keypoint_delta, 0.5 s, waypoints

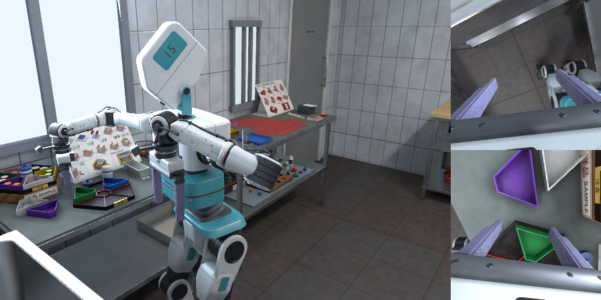R -690 679 1489, 1 100 0, -47 0 88, 102. L -170 520 996, 0 100 0, -58 0 82, 128. Base. Camera 1626, 0 32 95, 100 0 0

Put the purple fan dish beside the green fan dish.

R440521422526501523465499477 L500501500500499500500499500 B500500500
